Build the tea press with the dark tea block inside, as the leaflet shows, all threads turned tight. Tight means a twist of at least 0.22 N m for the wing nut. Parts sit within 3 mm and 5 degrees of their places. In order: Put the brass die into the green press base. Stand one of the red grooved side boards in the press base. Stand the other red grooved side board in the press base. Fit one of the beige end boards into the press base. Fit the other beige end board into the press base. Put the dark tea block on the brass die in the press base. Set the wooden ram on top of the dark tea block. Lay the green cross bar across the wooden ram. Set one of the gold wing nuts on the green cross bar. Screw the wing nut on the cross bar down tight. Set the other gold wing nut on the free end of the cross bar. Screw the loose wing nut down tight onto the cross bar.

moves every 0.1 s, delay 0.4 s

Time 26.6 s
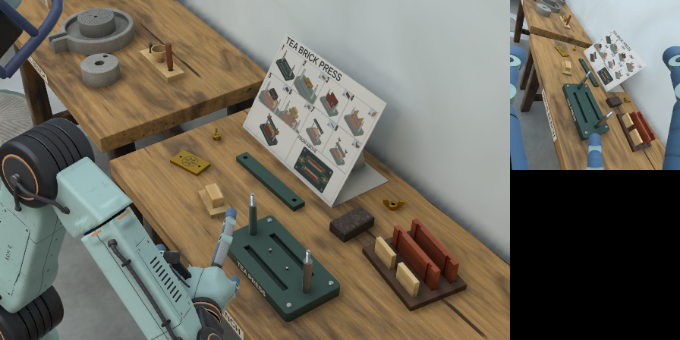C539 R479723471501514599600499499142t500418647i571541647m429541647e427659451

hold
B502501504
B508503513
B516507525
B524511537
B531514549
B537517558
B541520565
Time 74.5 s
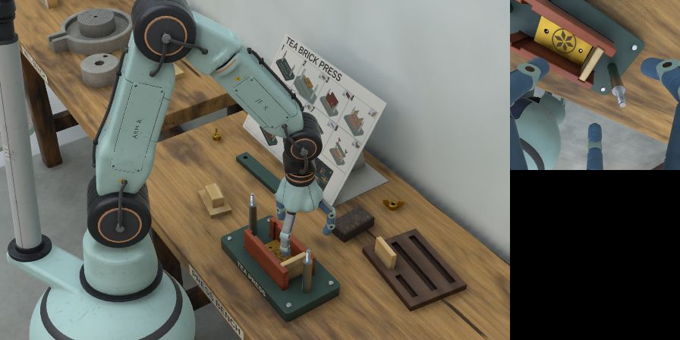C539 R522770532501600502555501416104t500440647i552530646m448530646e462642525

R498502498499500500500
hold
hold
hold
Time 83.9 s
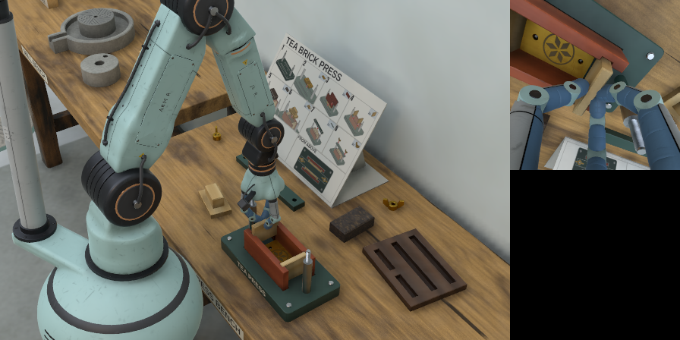C539 R504788558503600498446503584006t500485646i505507643m494507643e475644544

R500505500
R500505500
R500505500
R500505500
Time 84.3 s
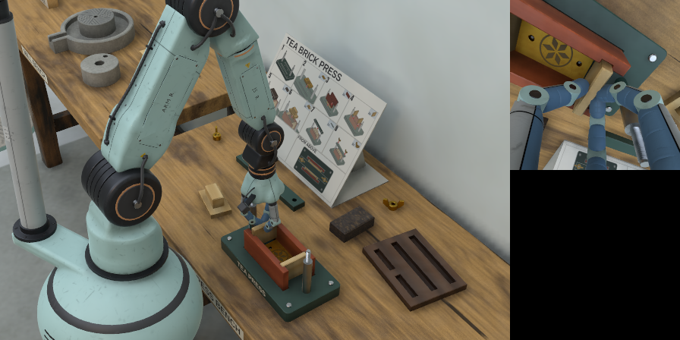C539 R504790558503600498446503584006t500485646i505507643m494507643e477646545

R500505500
R500504500
R500502500
hold
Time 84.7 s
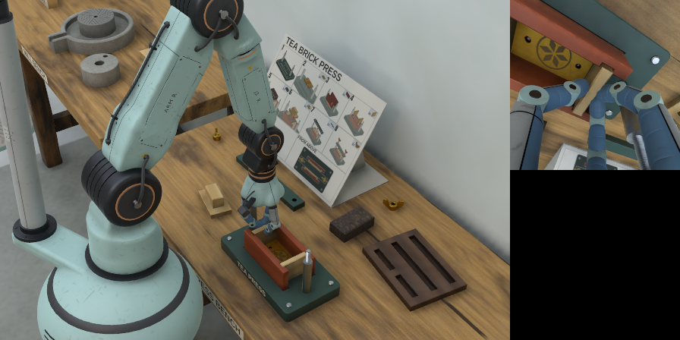C539 R504793558503600498447503584006t500485646i505507643m494507643e479647546

hold
Rt500512494i489491492m511492492
R500500500t500501499i499499499m501499499
R500499501t500498500i502501500m498501500
R500498501t500497500i503502500m497502500
R500496500t500492500i510505501m491505501
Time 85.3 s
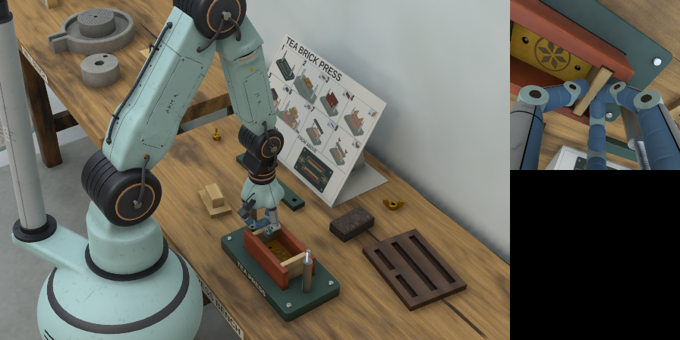C539 R504794558503600498447503584006t500484646i505507643m494507643e480648547

R500494500t500477500i523511503m479510503
R500491500t500472500i530514503m471514503
R501486500t500481500i524511502m476511502
R505478497501503499500m485507500
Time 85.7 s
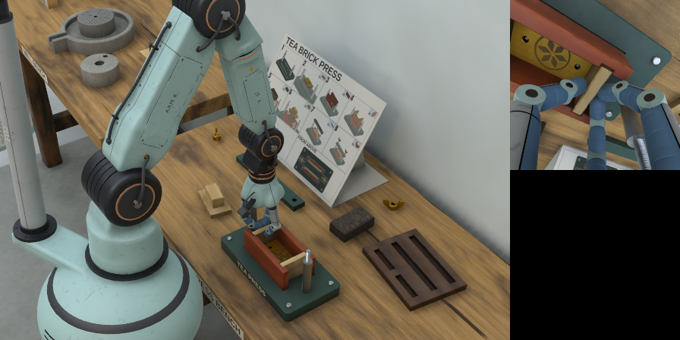C539 R504793558503600498446503584015t500479646i509509644m490509643e479647546

R513474493503508498500i507503500m492504500
R528479486505515495500m497501500
R542487482507522493500
R549496484507530493500
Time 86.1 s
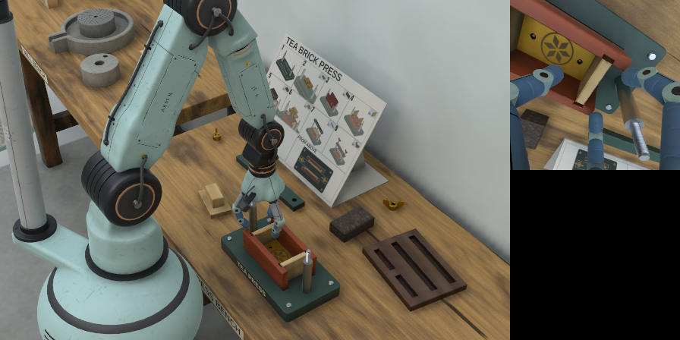C539 R505786558503600499448503585073t500454646i538522647m463522647e474643542

R549504489507537495500
R547509498507540498500
R544511508506541500500
R539513521505540503500
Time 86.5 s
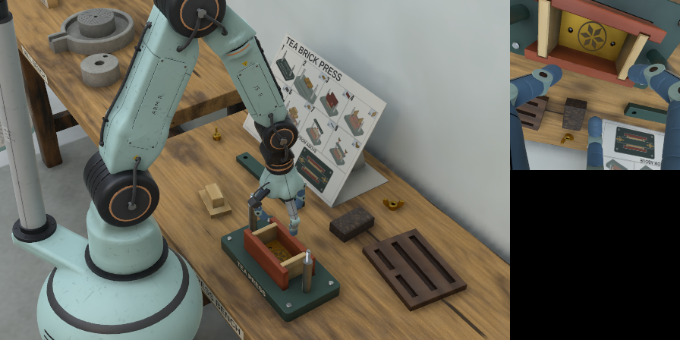C539 R518779552511599505472498596077t500453646i540524647m460523646e472640535

R535514531505539505500
R531517538502535508500
R527519541499529510500
R521520536497521509500
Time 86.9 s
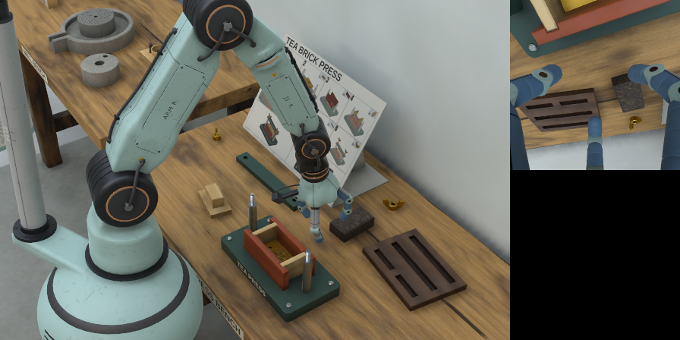C539 R541784554516599506540488591077t500453646i540524647m460523646e487649537

R515519527498514507500
R508516516499508504500
R503513508500504501500
R501508502
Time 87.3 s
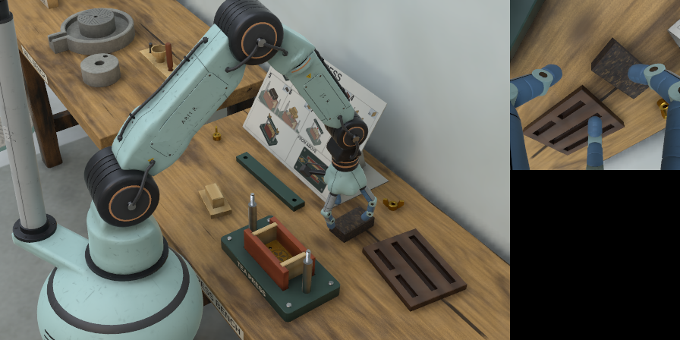C539 R553792570503600501576497565077t500453646i541524647m460523646e499663547

R501502500
hold
hold
hold
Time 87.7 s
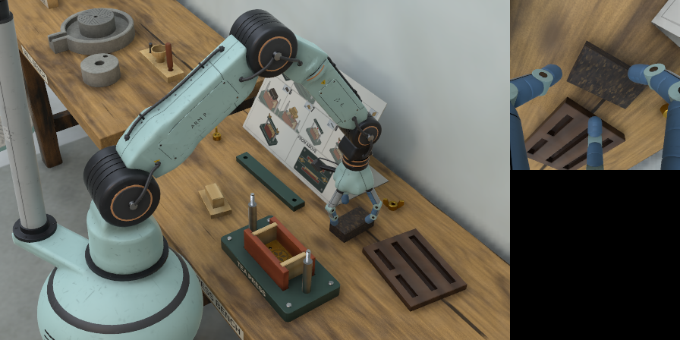C539 R555798575499600500581501558077t500453646i541524647m460523646e503670551

hold
R499506501
R498512503
R498515503
R499516501
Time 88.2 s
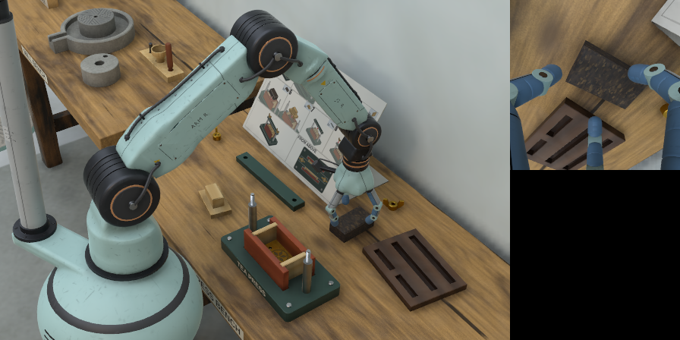C539 R555798575500600500581500559077t500453646i541524647m460523646e503670551

R500513500
R500508500
R500504500
hold
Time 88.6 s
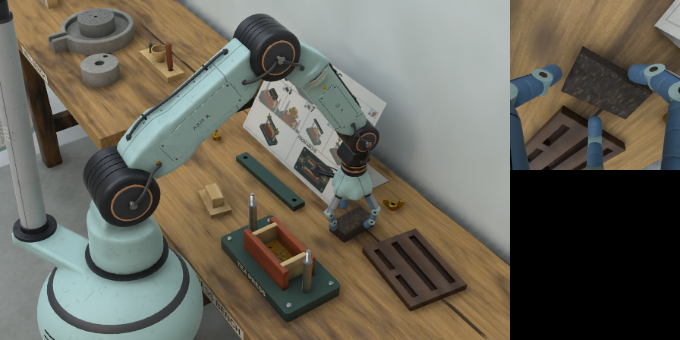C539 R555804576500600500581500559077t500453646i541524647m460523646e505674552

hold
Rt500505500i496497500m504498500
hold
Rt500505500i496497500m504498500
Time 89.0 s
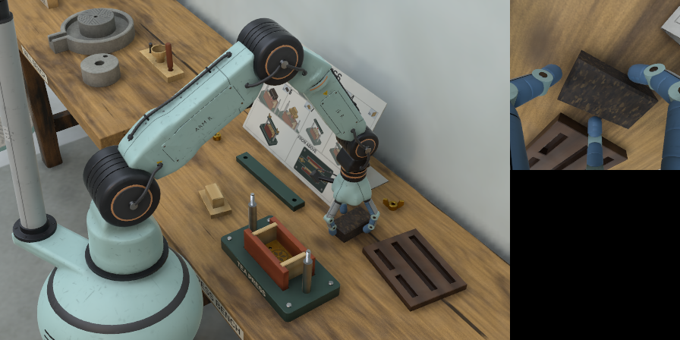C539 R555806576500600500581500559077t500453646i541524647m460523646e506675553

Rt500505500i495498500m504498500
Rt500505500i495498500m504497500
Rt500505500i495498500m504497500
Rt500499500i500499500m504497500
Rt500501500i498498500m502499500
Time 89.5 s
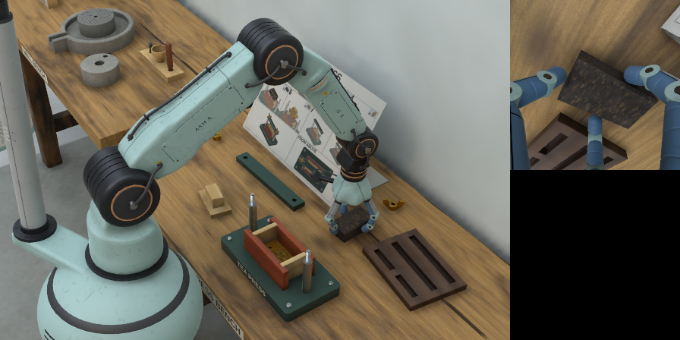C539 R555806576500600500581500559067t500459646i536521647m464521647e506675553

Rt500506499i493495498m507497498
Rt500511498i487493497m511494497
Rt500511497i486493496m513493496
hold
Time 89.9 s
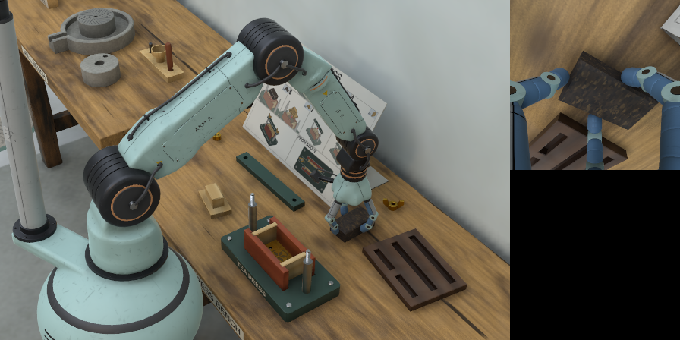C539 R555806576500600500581500559062t500461647i534519647m466519647e506675553

hold
R499493499500499499500
R497485497500497498500
R489477492502493496500
R481472485503488493500
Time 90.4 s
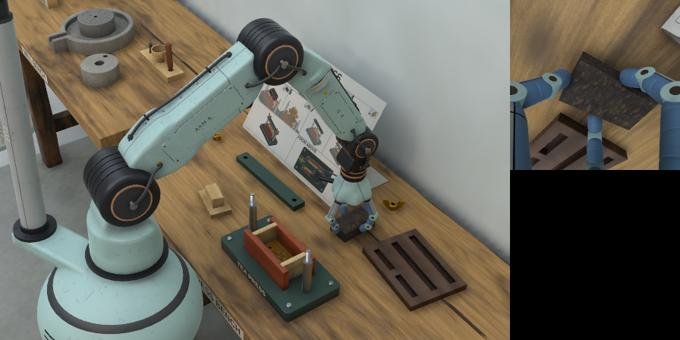C539 R555806576500600500581500559058t500464646i533519647m467519646e506675553

R472467476503478488500
R466465471503468485500
R465467471499461489500
R467472472493457494500
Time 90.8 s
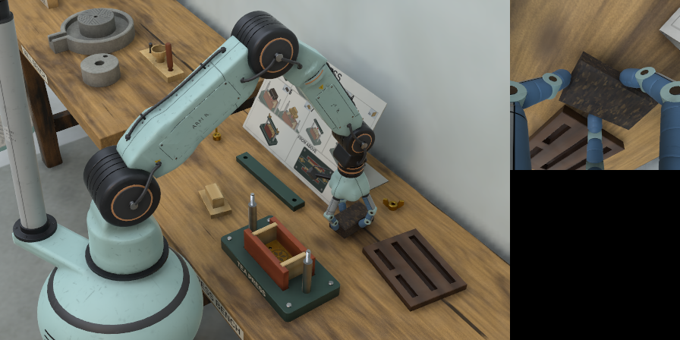C539 R551799573505600502576495565058t500464646i533519647m467519646e499664549

R469475473490456497500
R468476472490455499500
R465479469490458505500
R463486467489464511500
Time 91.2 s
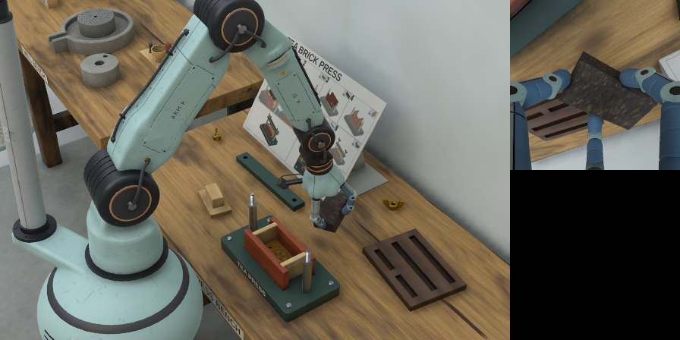C539 R537784562520597509533484593058t500464646i533519647m467519646e482647539

R470501472491473512500
R480516482494483510500
R490521491497490506500
R497517497499495503500
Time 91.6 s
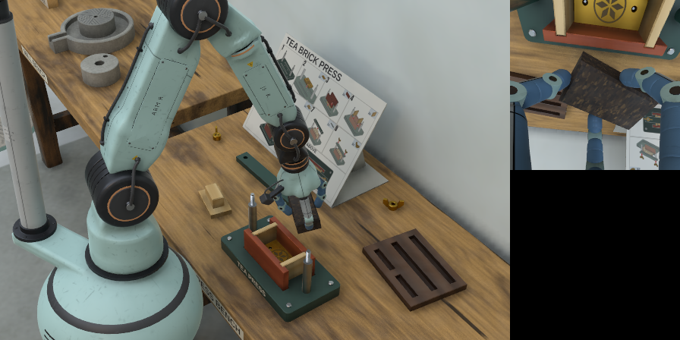C539 R522775549513599506470499595058t500464646i533519647m467519646e469638531

R499509499
R500502500500499500500
hold
hold
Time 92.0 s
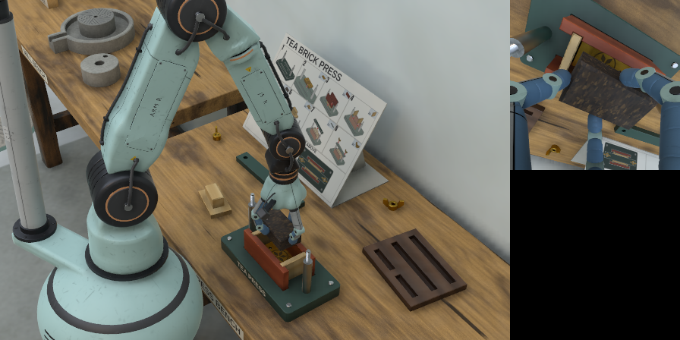C539 R514781542501600500448500586058t500464646i533519647m467519646e476641532

hold
R501501499
R502503498500499500500
R502504498
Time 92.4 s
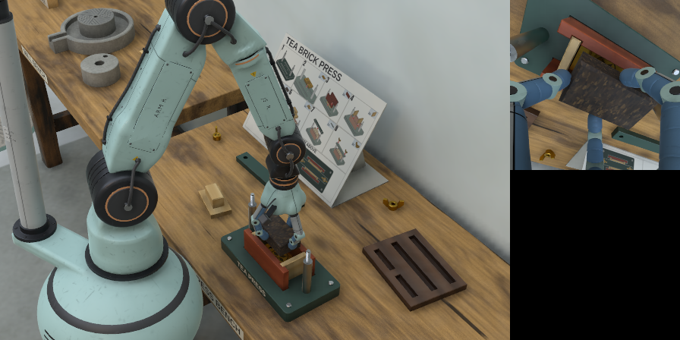C539 R514782542501600500447500585058t500464646i533519647m467519646e476642532

R501504499
R500505500
R500505500
R500505500
R500505500
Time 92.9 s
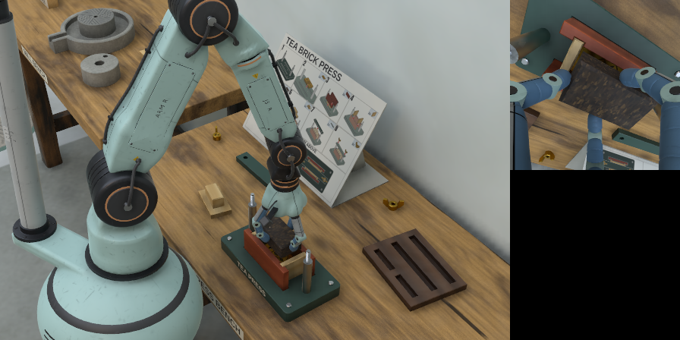C539 R515784541501600500446500584058t500464646i533519647m467519646e478643533

R500505500
R500505500
R500505500
R500505500
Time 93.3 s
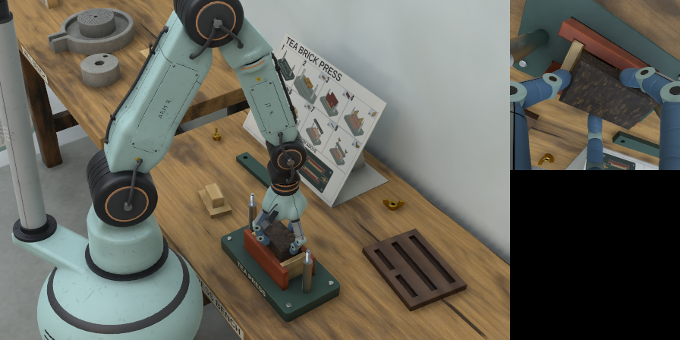C539 R515786541501600500446500584058t500464646i533519647m467519646e480644533

hold
hold
hold
Rt500492500i506503500m494503500
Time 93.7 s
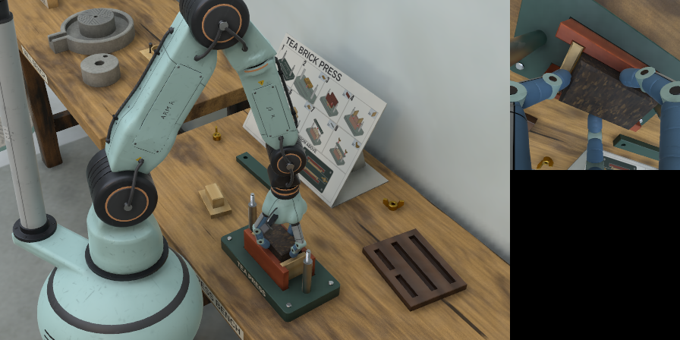C539 R515789541501600500446500584058t500464646i533519647m467519646e483645534

Rt500491501i507504501m494504501
Rt500490501m494504501
Rt500493500i506504500m494504500
Rt500497500m495503500
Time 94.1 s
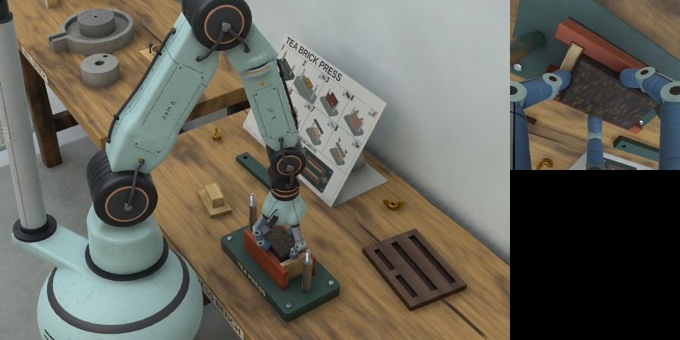C539 R515789541501600500446500584060t500462646i533519647m467519646e483646534

Rt500500499
Rt500501500
hold
hold
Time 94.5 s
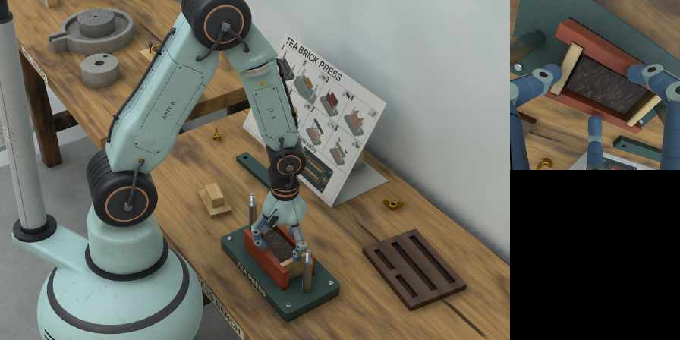C539 R515789541501600500446500584079t500452647i541524647m459524647e483646534

R500494500t500505500i491494500m510494500
R500486501500502500500
R499476504500504499500t500505500i496497500m504497500
R500469510501507497500t500505500i497498500m503498500
R501465523504511493500t500503500i495498499m505497499
R501466537507516491500t500510498i485491496m516491496
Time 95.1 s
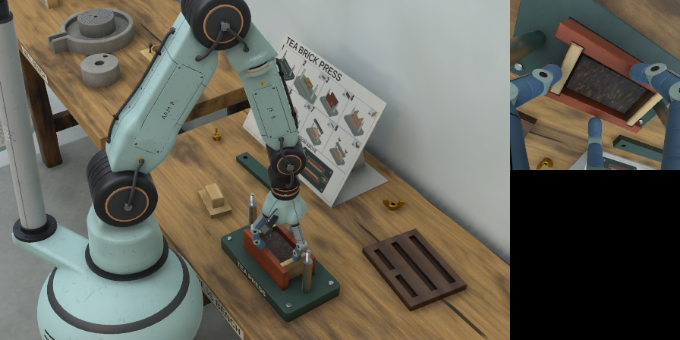C539 R515787541501600500447500585072t500455647i538522647m462522647e480644533

R500473547510522491500t500505499i494497498m506497498
R498482552512526493500t500499501i504502501m496503501
R493489555513531498500t500496501
R486494555513536503500
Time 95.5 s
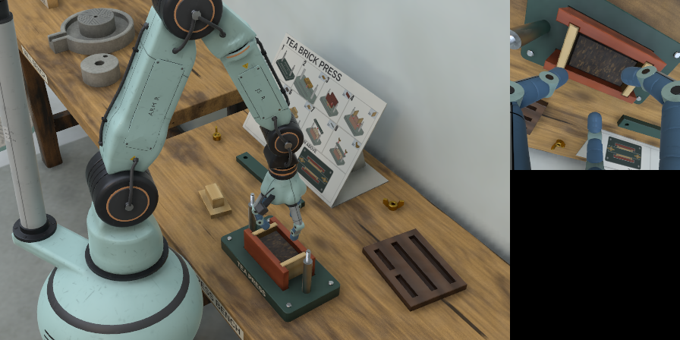C539 R515773549509600504459500591059t500461647i532518646m468518647e464636531

R477500551512538507500
R469504547511539509500
R463508540510539510500
R456513534507538512500
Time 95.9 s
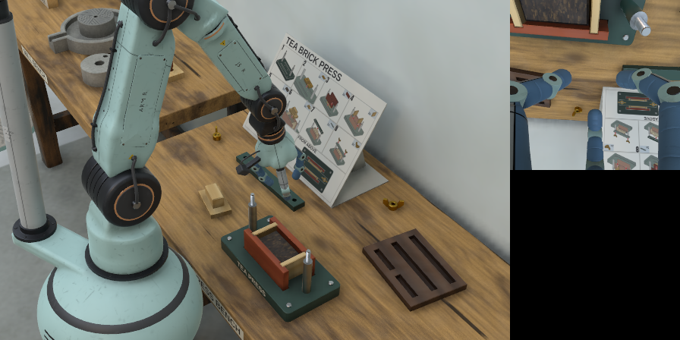C539 R514765572520597514501485599058t500462647i532518647m469518647e458635534

R453520527501534513500
R455526523496530513500
R460535519493525512500
R467542514491519510500
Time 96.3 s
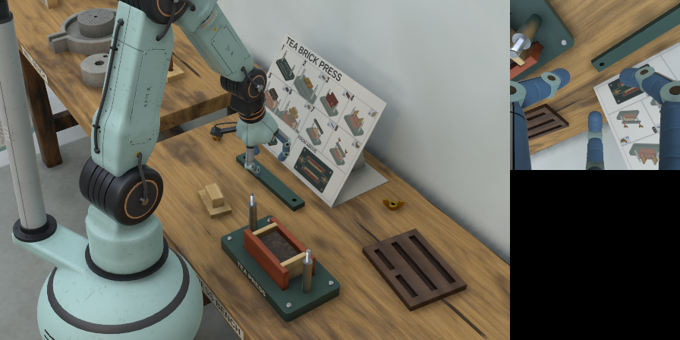C539 R499767592517597518558475578060t500462646i533519647m467519647e456637542

R478542508492513507500
R489536504495509504500
R496526501498506502500
R498517500499503501500
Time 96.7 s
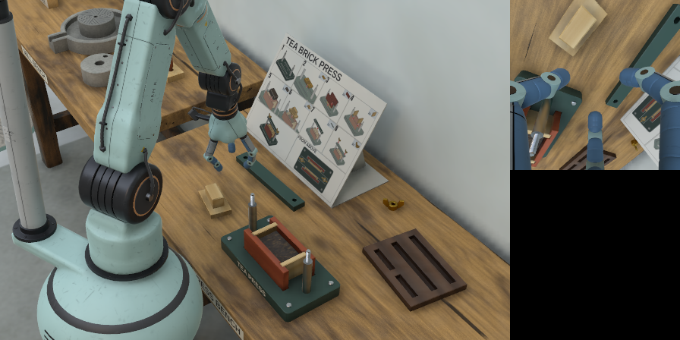C539 R481780601505600507588493547060t500462646i533519647m467519647e459645559

R499508500500501500500
hold
hold
hold
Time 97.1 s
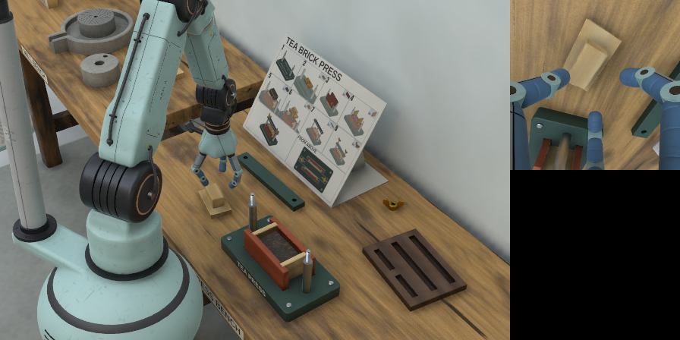C539 R476794603500600500593500536060t500462646i533519647m467519647e463653570

R497506500
R494512499
R495516499
R498517500
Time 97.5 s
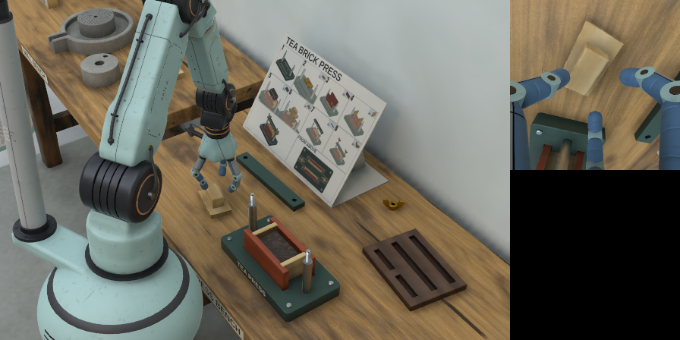C539 R476796603500600500594500535060t500462646i533519647m467519647e463654570

R500514500
R500509500
R500505500
hold
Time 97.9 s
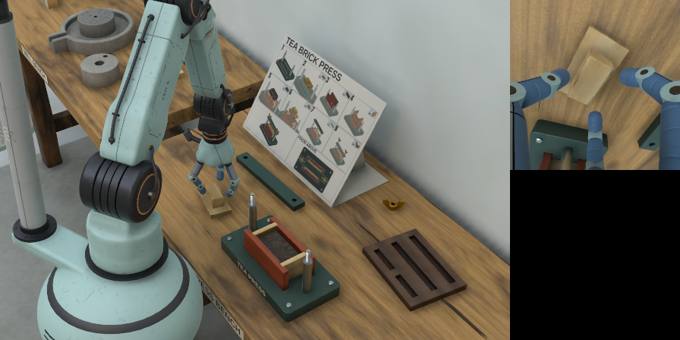C539 R474801603500600500594500535060t500462646i533519647m467519647e464658575

hold
hold
Rt500512500i489494500m511494500
hold
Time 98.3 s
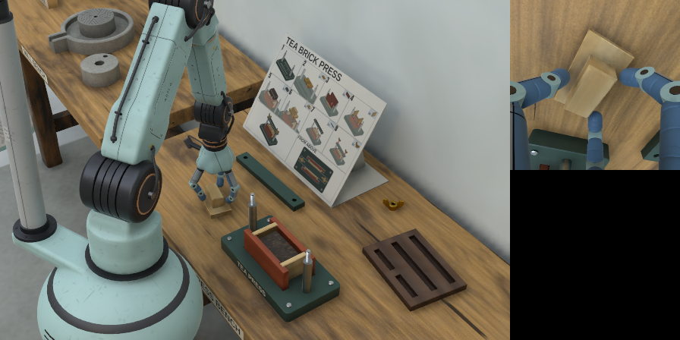C539 R474805603500600500594500535060t500462646i533519647m467519647e464660576

Rt500512500i489494500m511493500
Rt500501500i492495500m508495500
Rt500504498i496496497m504496497
Rt500509496i492493495m508493495
Rt500514495i491492494m509492494
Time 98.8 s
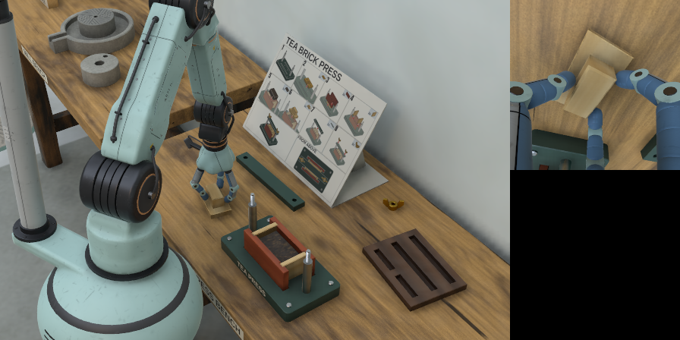C539 R474805603500600500594500535041t500471647i525515647m476515647e464660576

Ri493493496
Rt500515495i494492497
Rt500513496i495491497m505491497
Ri495490497
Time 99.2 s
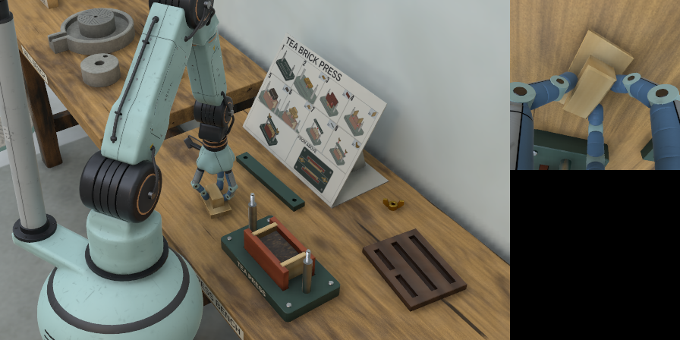C539 R474805603500600500594500535034t500471647i520513645m481513646e464660576

hold
Rt500513495i496490497m504490497
R500496500
R500489500501500499500
R501479499502500499500
R502469498503499499500t500514495i497490497m503490497
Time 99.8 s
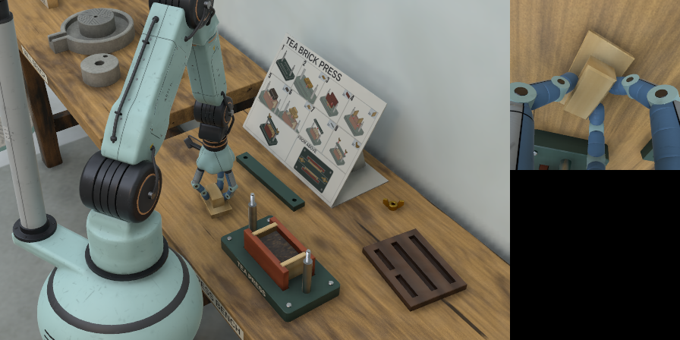C539 R474805603500600500594500535032t500472647i518512645m482513645e464660576

R507459496506499497500
R515450495511499494500
R524448491513498492500i498490498m502490498
R532452487512497491500
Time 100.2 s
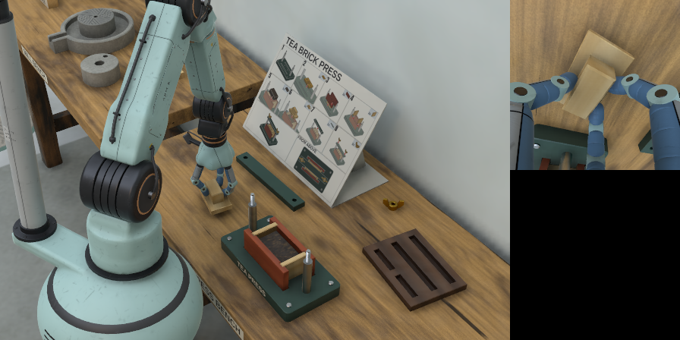C539 R474798603501600502593499536032t500471647i519512645m482512645e462653570

R540458484509497491500
R544465481504497491500
R546472475500497492500
R545478467497496494500
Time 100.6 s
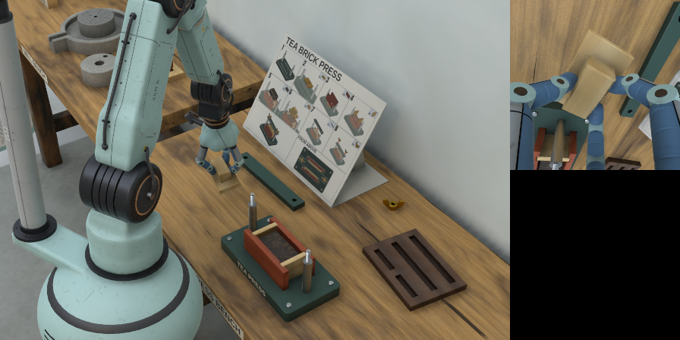C539 R483776600510598518592483537032t500471647i519512645m482512645e455638547

R540484457495496496500
R531490449493497497500
R520497444491497501500
R512505442488497506500
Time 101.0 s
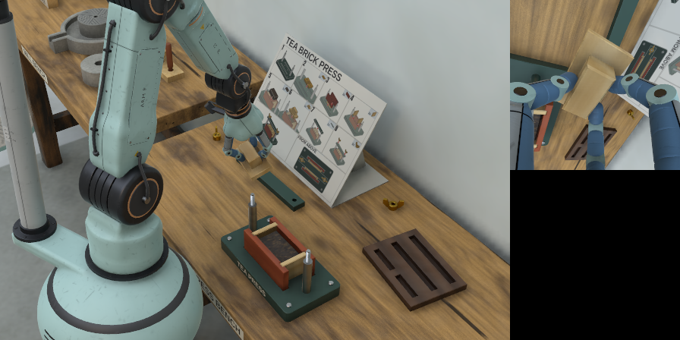C539 R502762590521595524587470540032t500471647i519511646m482512646e452634533

R507517444487498510500
R503530451489498513500
R501537464492499512500
R500539478494499508500
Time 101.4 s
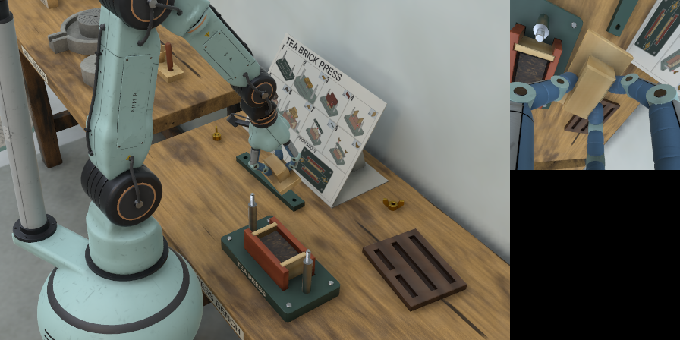C539 R513758570522596517584472547032t500471647i519511646m482512646e451633528

R500533490496499505500
R499523496t500515494m501490497
R499513499
R499505500
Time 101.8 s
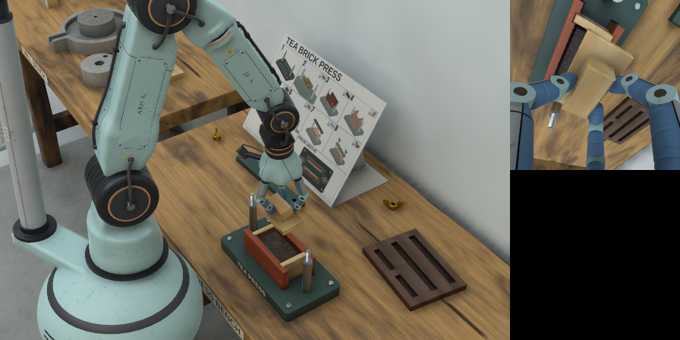C539 R514772547504600503585495552032t500471647i519511646m482512646e468638531

hold
hold
hold
R501502501498500502500
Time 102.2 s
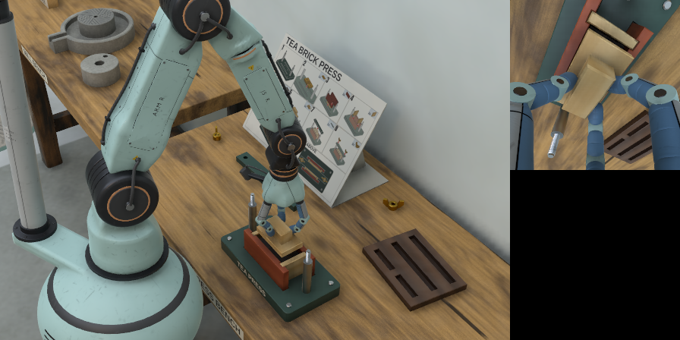C539 R514780546501600501585499553032t500471647i519511646m482511645e475641534

R502504503497499504500
R502504503498499504500
R500505501499500502500t500514495i490494495m510494495
R500505500
R500505500
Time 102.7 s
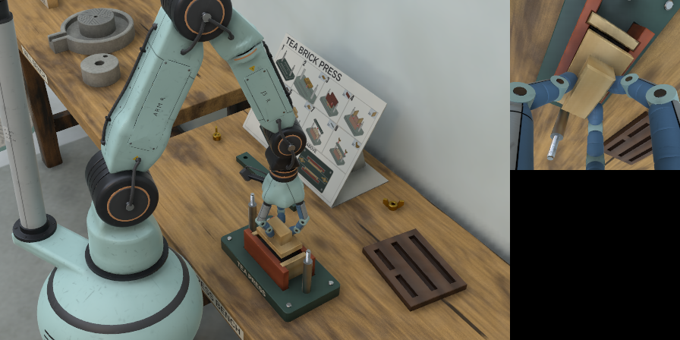C539 R514781546499600499585502553032t500471647i519511646m482511645e477642535

R500505500
R500505500i496493497m504492497
R500505500
R500505500
